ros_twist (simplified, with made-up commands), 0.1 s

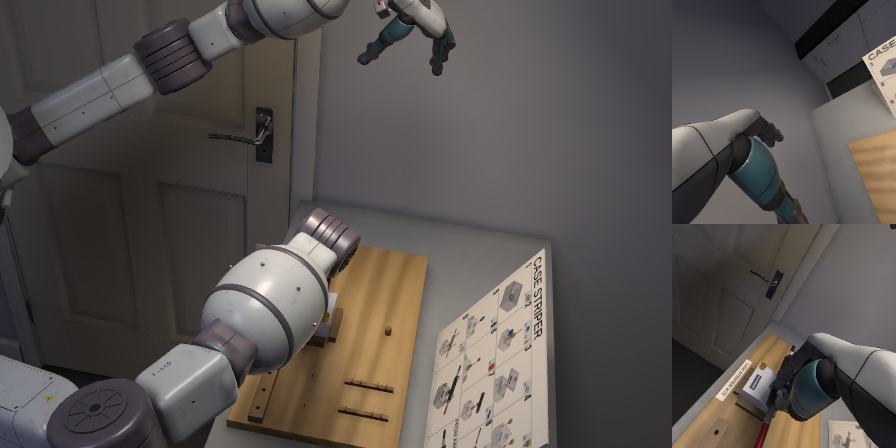R 752 -70 164, -1 3 -100, 32 95 3, 4, tips 21 45 153, 34 69 155, 9 71 154. L 939 194 478, -16 34 -93, -99 -4 15, 119, tips 21 14 152, 30 -130 154, 6 -130 154. Base. Camera 548 -1090 1157, 17 76 -63, 98 -17 6

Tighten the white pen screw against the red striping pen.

right_twist: {linear: {x: -0.011, y: 0.003, z: 0.003}, angular: {x: -0.02, y: 0.03, z: -1.20}}
right_gripper: {position: 0.000}
right_thumb: {thumb_x: 0.000, thumb_y: 0.000, thumb_z: 0.000}
right_index: {index_x: 0.000, index_y: 0.000, index_z: 0.000}
right_middle: {middle_x: 0.000, middle_y: 0.000, middle_z: 0.000}
left_twist: {linear: {x: 0.000, y: 0.000, z: 0.000}, angular: {x: 0.00, y: 0.00, z: 0.00}}
left_gripper: {position: 0.119}
left_thumb: {thumb_x: 0.000, thumb_y: 0.000, thumb_z: 0.000}
left_index: {index_x: 0.000, index_y: 0.000, index_z: 0.000}
left_middle: {middle_x: 0.000, middle_y: 0.000, middle_z: 0.000}
cmd_vel: {linear: {x: 0.000, y: 0.000}, angular: {z: 0.00}}
